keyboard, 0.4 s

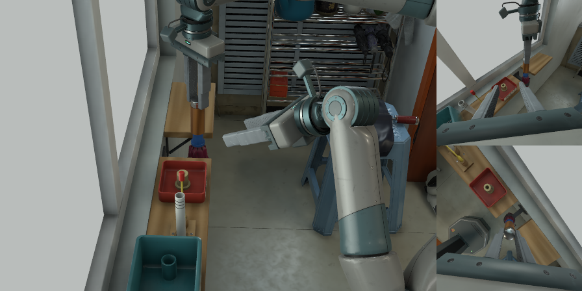R -35 700 1082, 1 100 0, -66 0 75, 30. L 55 644 880, -64 57 52, 64 0 77, 56. Camera 831, 1 61 79, 100 -2 0

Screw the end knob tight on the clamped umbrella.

R> e48 x30
